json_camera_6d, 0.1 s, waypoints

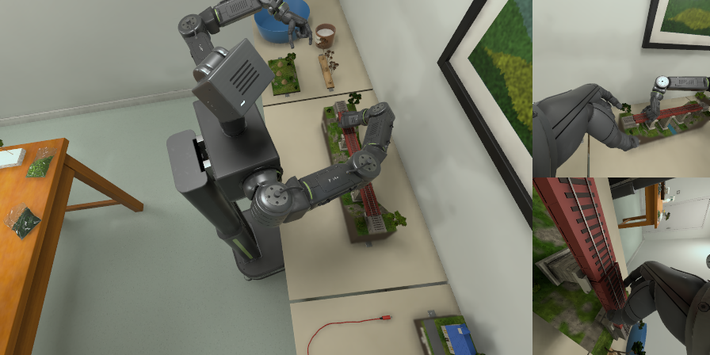R 344 -236 1131, 10 -23 97, -97 18 14, 25, tips 11 12 104, 12 63 105, 5 38 53, -9 36 47, -18 35 43. L 132 -504 987, 19 93 32, -98 19 2, 37, tips 12 -6 105, 12 -73 106, 6 -36 62, -9 -33 55, -18 -33 50. Base. Camera 1115, -10 -43 -90
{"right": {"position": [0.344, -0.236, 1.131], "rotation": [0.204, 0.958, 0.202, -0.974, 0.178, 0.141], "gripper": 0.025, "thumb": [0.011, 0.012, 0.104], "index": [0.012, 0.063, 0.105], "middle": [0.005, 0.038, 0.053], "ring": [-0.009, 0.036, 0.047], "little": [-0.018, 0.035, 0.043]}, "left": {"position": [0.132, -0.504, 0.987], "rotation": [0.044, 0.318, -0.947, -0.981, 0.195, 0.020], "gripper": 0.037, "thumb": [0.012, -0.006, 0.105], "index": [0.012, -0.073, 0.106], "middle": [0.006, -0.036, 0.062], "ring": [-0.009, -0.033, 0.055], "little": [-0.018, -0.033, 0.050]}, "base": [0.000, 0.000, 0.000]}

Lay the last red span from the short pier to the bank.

{"right": {"position": [0.343, -0.235, 1.133], "rotation": [0.204, 0.958, 0.202, -0.974, 0.177, 0.141], "gripper": 0.010, "thumb": [0.012, 0.017, 0.104], "index": [0.013, 0.057, 0.105], "middle": [0.005, 0.038, 0.053], "ring": [-0.009, 0.036, 0.047], "little": [-0.017, 0.033, 0.044]}, "left": {"position": [0.132, -0.503, 0.987], "rotation": [0.043, 0.319, -0.947, -0.981, 0.195, 0.021], "gripper": 0.038, "thumb": [0.012, -0.006, 0.105], "index": [0.012, -0.073, 0.105], "middle": [0.006, -0.036, 0.062], "ring": [-0.009, -0.033, 0.055], "little": [-0.018, -0.033, 0.050]}, "base": [0.000, 0.000, 0.000]}
